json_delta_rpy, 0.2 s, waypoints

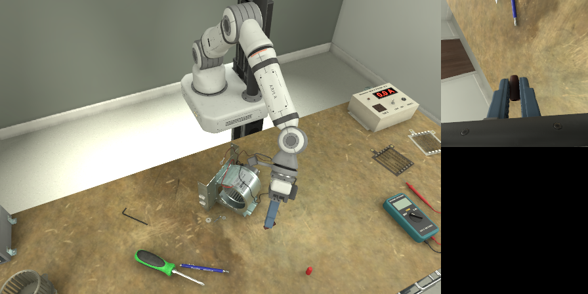R 197 743 128, 51 48 -72, -42 -59 -69, 13. Camera 475 1056 863, -27 -62 -74, -91 41 -1

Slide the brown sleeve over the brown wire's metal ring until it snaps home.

{"arm": {"position": {"x": -8.3, "y": -24.4, "z": 9.8}, "rotation": {"roll": 8.9, "pitch": 11.5, "yaw": -17.7}, "grip": 0.08}}
